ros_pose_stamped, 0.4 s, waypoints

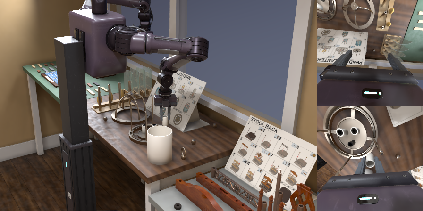R 331 -134 135, 0 0 -100, 89 -45 0, 26. L 496 335 368, 0 0 -100, 0 100 0, 110. Base. Camera -725 -1724 990, 50 78 -38, 84 -54 0
right_pose: {position: {x: 0.3309, y: -0.1341, z: 0.1354}, orientation: {x: 0.851, y: 0.525, z: 0.001, w: 0.001}}
right_gripper: {position: 0.0257}
left_pose: {position: {x: 0.4958, y: 0.3353, z: 0.3683}, orientation: {x: 0.000, y: -1.000, z: 0.000, w: 0.001}}
left_gripper: {position: 0.1100}
base: {forward: 0.0000, left: 0.0000, turn_left: 0.000}

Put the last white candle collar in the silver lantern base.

right_pose: {position: {x: 0.2819, y: -0.0631, z: 0.1114}, orientation: {x: 0.830, y: 0.558, z: -0.003, w: 0.000}}
right_gripper: {position: 0.0000}
left_pose: {position: {x: 0.4957, y: 0.3363, z: 0.3680}, orientation: {x: 0.000, y: -1.000, z: 0.000, w: 0.001}}
